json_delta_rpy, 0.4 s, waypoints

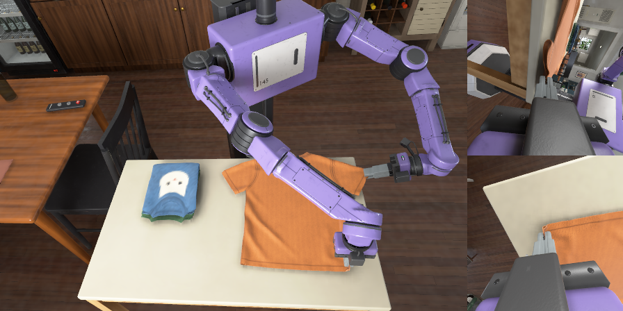R 677 -127 36, 3 4 -100, -55 -84 -5, 2. L 479 127 29, -52 -79 -34, -19 -28 94, 3. Base. Camera 856 -489 894, -60 24 -76, 46 88 -9

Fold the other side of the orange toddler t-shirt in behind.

{"right": {"position": {"x": 0.9, "y": 1.7, "z": 2.4}, "rotation": {"roll": 2.0, "pitch": -1.3, "yaw": -0.4}, "grip": 0.00}, "left": {"position": {"x": -2.1, "y": 2.3, "z": 5.4}, "rotation": {"roll": 1.8, "pitch": -1.2, "yaw": -0.6}, "grip": 0.00}}
